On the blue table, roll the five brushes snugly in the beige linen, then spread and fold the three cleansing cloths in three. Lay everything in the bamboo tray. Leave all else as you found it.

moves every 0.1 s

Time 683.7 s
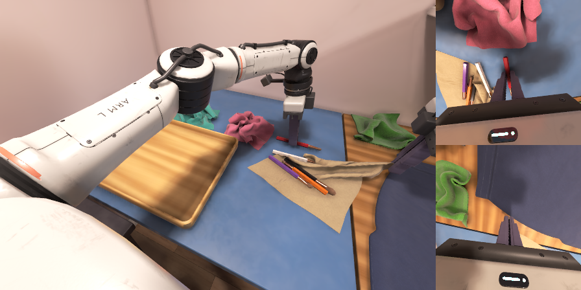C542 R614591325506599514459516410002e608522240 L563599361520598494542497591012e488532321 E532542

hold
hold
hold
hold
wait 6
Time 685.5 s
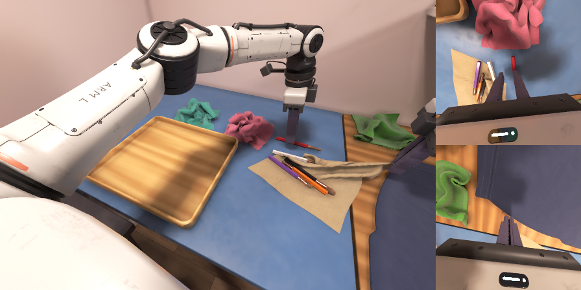C542 R614591325506599514459516410002e608522240 L557592357514599496542497591026e482524323 E532542

L482499486502500507500
L482500486502500507500
L483501487501500506500
L485501488501500506500
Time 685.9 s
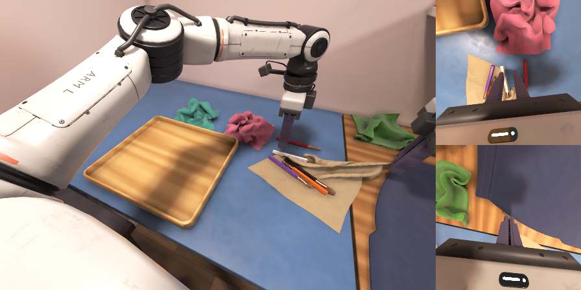C542 R614591325506599514459516410002e608522240 L549592351504600499542499591026e477520325 E532542

L488500490501500505500
L492500493500500504500
L496500497
L499500499
hold
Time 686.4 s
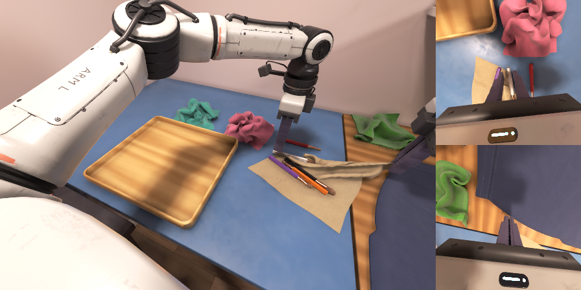C542 R614591325506599514459516410002e608522240 L546592348500600500542500591026e476518325 E532542

hold
L500502500
L500504500
L500506501
L500507502
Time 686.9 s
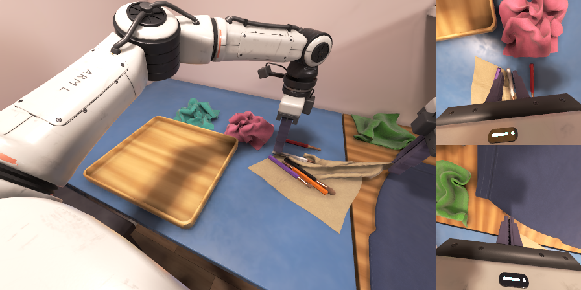C542 R614591325506599514459516410002e608522240 L546594349500600500542500591026e476519325 E532542

L500508501e501501500
L501508501e501500499
L501506500
L500506500
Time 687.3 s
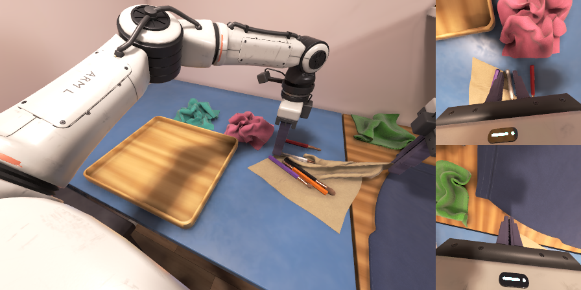C542 R614591325506599514459516410002e608522240 L547597349500600500542500591026e476520325 E532542

L500505500
L500505501
L500504500
L500504500
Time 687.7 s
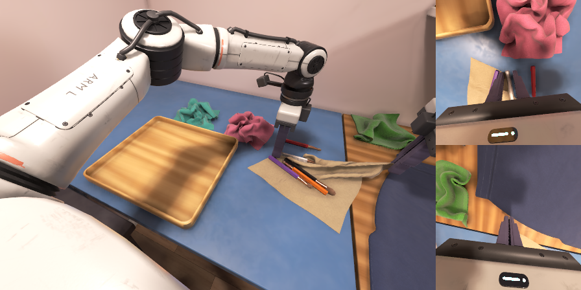C542 R614591325506599514459516410002e608522240 L547599349500600500542500591026e476521325 E532542

L500503500
L500502500
L500501500
hold
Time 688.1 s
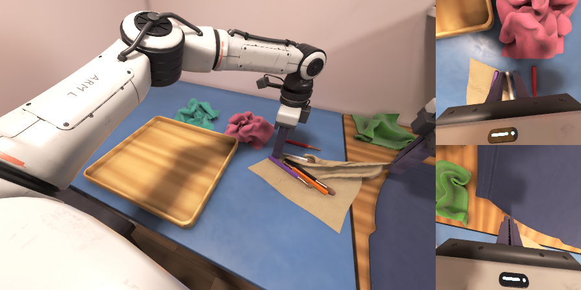C542 R614591325506599514459516410002e608522240 L547600349500600500542500591026e476521325 E532542

hold
L499500499500500500474
hold
L500500499
L500500499
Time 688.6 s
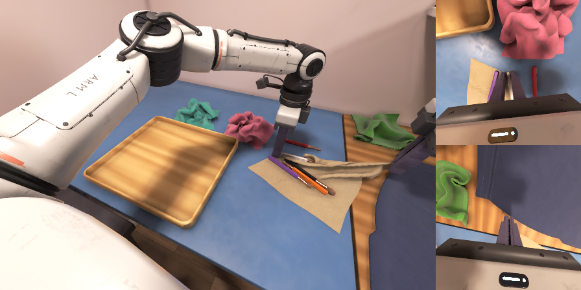C542 R614591325506599514459516410002e608522240 L546600349500600500542500591013e476521325 E532542

hold
L499500499500500500500
hold
L500500500
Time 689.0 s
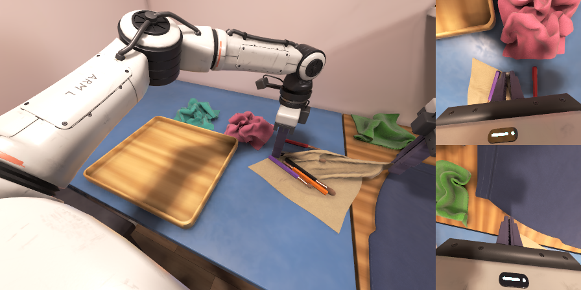C542 R614591325506599514459516410002e608522240 L546600348500600500542500591011e476521326 E532542

hold
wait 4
L500498500
L500497500
L500495501
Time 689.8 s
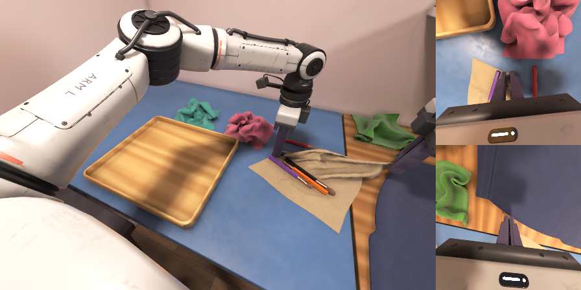C542 R614591325506599514459516410002e608522240 L546600348500600500542500591011e476521325 E532542

L499493502
L499492502
L499492502
L498492502
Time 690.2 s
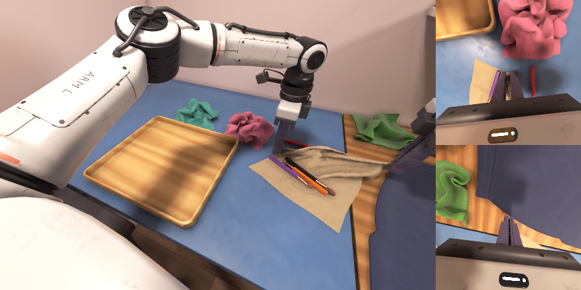C542 R614591325506599514459516410002e608522240 L546596349500600500542500591011e475520325 E532542

L497492503
L497492503
L496493503
L496494504
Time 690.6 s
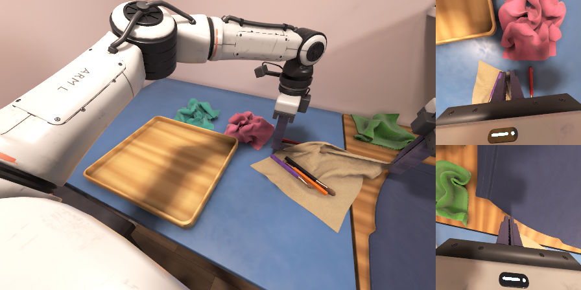C542 R614591325506599514459516410002e608522240 L544593350500600500542500591011e474518325 E532542

L496494504
L497495502
L498497501
hold
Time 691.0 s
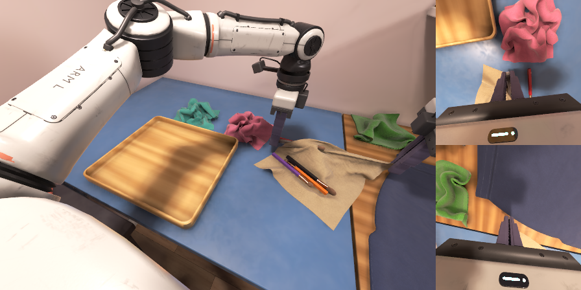C542 R614591325506599514459516410002e608522240 L543591351500600500542500591011e473518326 E532542

hold
hold
hold
hold
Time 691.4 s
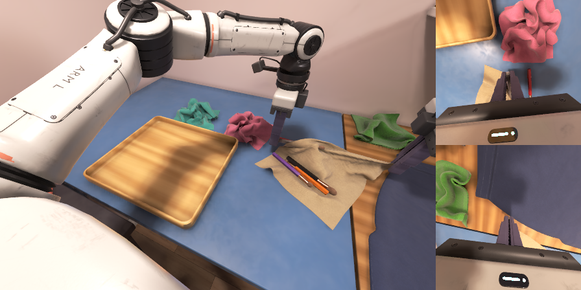C542 R614591325506599514459516410002e608522240 L543591352500600500542500591011e473518326 E532542

hold
hold
hold
hold
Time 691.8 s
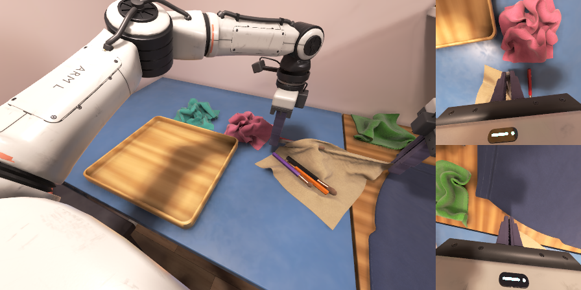C542 R614591325506599514459516410002e608522240 L543591352500600500542500591011e473518326 E532542

hold
hold
hold
hold
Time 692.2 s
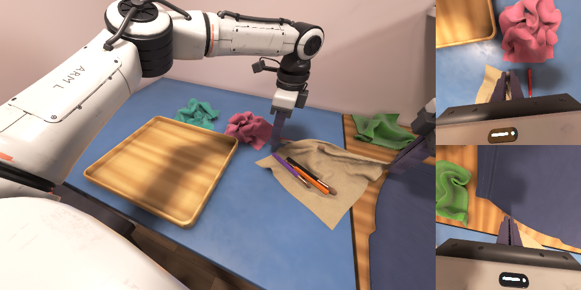C542 R614591325506599514459516410002e608522240 L543591352500600500542500591011e473518326 E532542

hold
hold
hold
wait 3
L499499501501500499500
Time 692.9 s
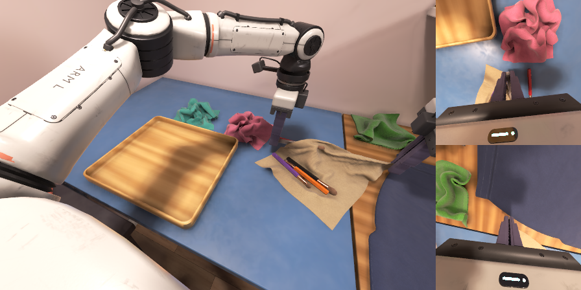C542 R614591325506599514459516410002e608522240 L543591352500600500542500591011e473518326 E532542

L498499501502500499500
L497499501502500499500
L497499501502500499500
L497499502502500499500
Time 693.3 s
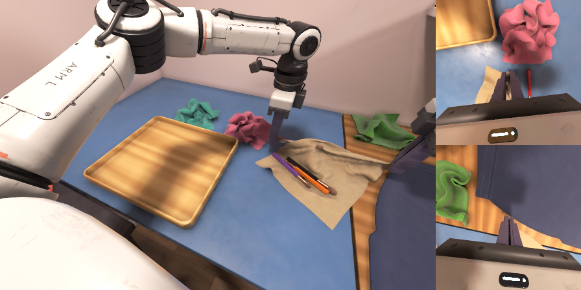C542 R614591325506599514459516410002e608522240 L542591352502600503542496591011e470516326 E532542

L497498502502500499500e496494500
L497498501502500499500
L497499501502500499500
L496499502502500499500
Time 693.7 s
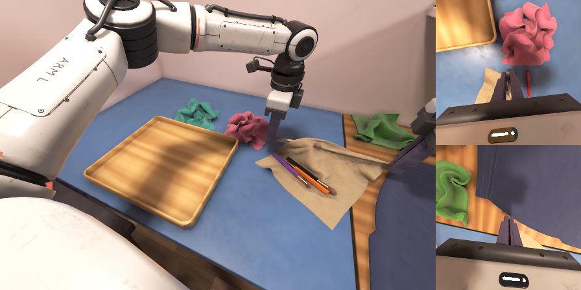C542 R614591325506599514459516410002e608522240 L540590353503600507542493590011e467514326 E532542

L497498502502500499500
L497498502502500499500
L496499501502500499500
L496499501502500499500
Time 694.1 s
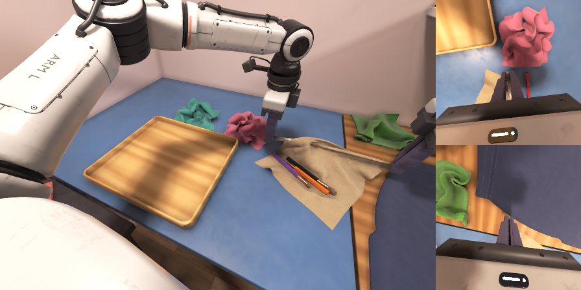C542 R614591325506599514459516410002e608522240 L539590353505599510542489590011e464513327 E532542

L497499501
L497499502501500500500
L497499502500500500500
L497499502498500501500
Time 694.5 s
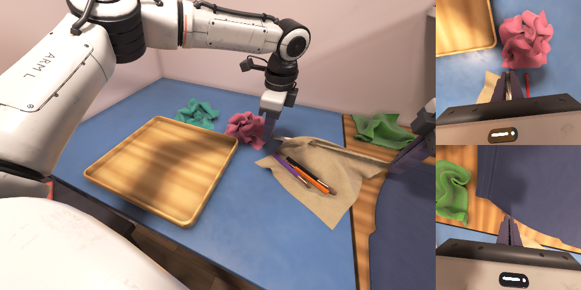C542 R614591325506599515459516410002e608522240 L538589354505599510542489590011e463513327 E532542

L496499502497500502500
L497499501496500502500
L497499501496500501500
L497499501496500501500
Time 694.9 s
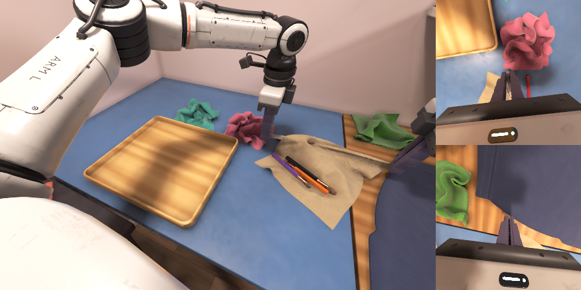C542 R614591325506599514459516410002e608522240 L536589355502600504542495591011e464514327 E532542

L496499501496500502500
L497499502496500502500
L497499502497500502500
L497500501497500502500
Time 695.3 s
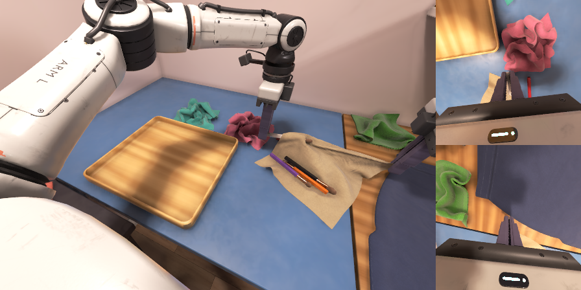C542 R614591325506599514459516410002e608522240 L535588355499600499542501591011e466516327 E532542

L498500501
L499500501498500501500
L499499501
L500500500500500500500
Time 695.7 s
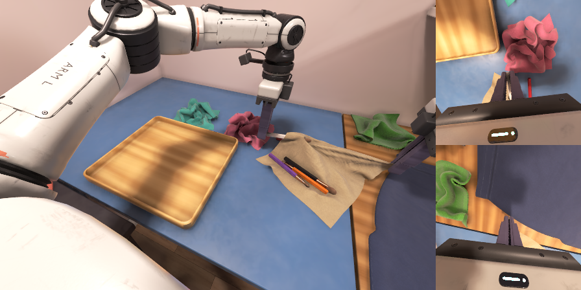C542 R614591325506599514458516410002e608522240 L534588356498600496542504591011e467517327 E532542

hold
L500499500
hold
hold
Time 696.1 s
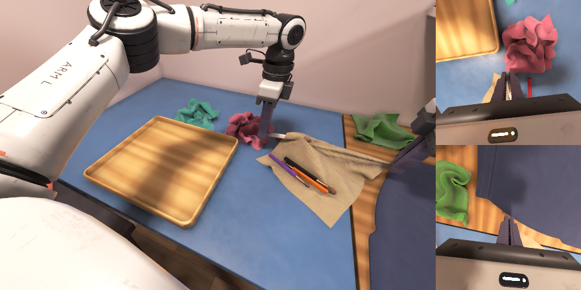C542 R614591325506599514459516410002e608522240 L534588356498600497542504591011e467517327 E532542

hold
hold
hold
hold
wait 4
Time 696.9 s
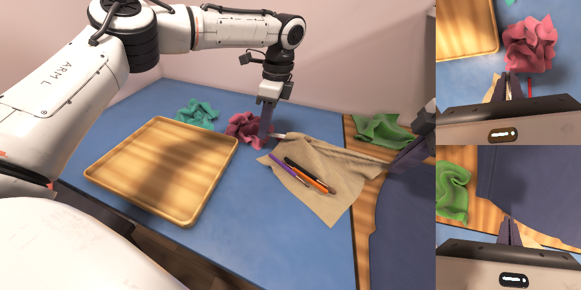C542 R614591325506599514459516410002e608522240 L534588356498600497542504591011e467517327 E532542

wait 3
L499500500
L498500500501500499500
L498499501502500499500
L498499501502500499500
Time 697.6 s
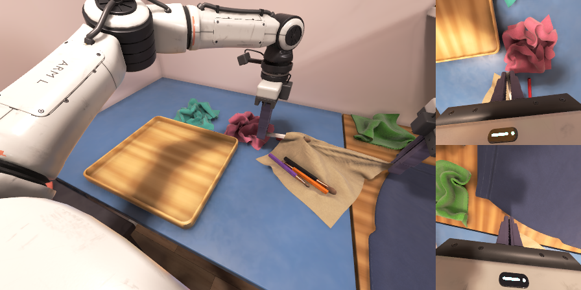C542 R614591325506599514459516410002e608522240 L534588356499600498542502591011e465516327 E532542

L497499501502500499500
L496499501502500499500
L496499501502500499500
L496499501502500499500e493494499
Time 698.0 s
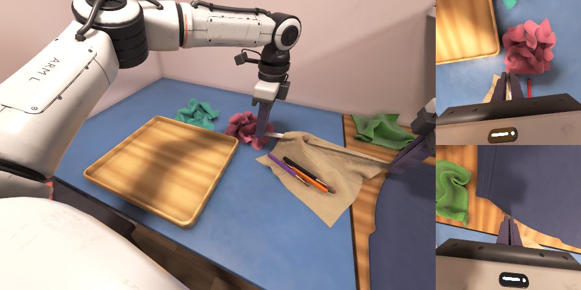C542 R614591325506599514459516410002e608522240 L533588356501600502542498591011e462515328 E532542

L496499501503500499500
L497498501503500499500
L496498501502500499500
L496499502502500499500
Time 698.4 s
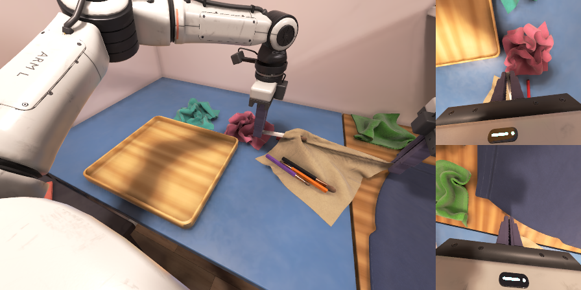C542 R614591325506599515459516410002e608522240 L531587356502600506542494591011e459512327 E532542

L496500502502500499500
L496499501502500499500
L496499500
L497499501499500500500
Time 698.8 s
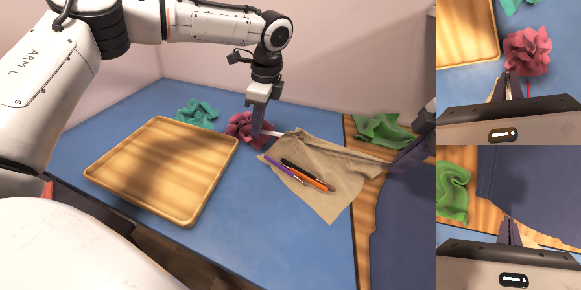C542 R614591325506599514459516410002e608522240 L529586357504600509542491590011e456512328 E532542

L497499502
L496499501498500501500
L496499501497500501500
L496500501497500501500
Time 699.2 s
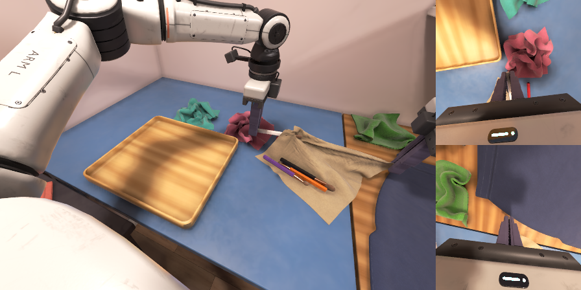C542 R614591325506599515459516410002e608522240 L528586358503600505542494591011e456512328 E532542

L496500501498500501500
L496499501498500501500
L497499501498500501500
L497500500498500501500
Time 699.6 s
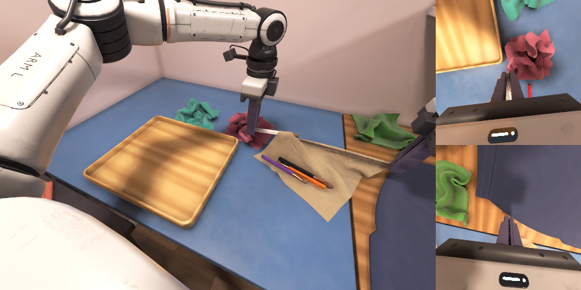C542 R614591325506599514459516410002e608522240 L526586358501600502542498591011e456513328 E532542

L498500500498500501500
L498500501
hold
hold
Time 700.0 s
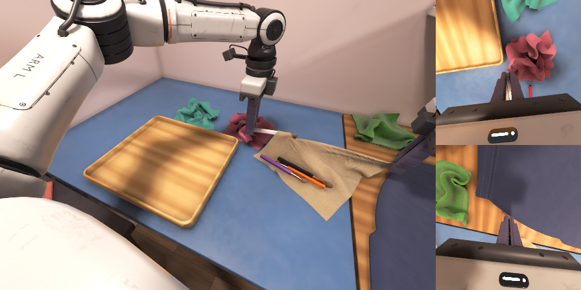C542 R614591325506599514458516410002e608522240 L525586358500600500542500591011e456514328 E532542

hold
hold
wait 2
L498500500
L497500500501500500500
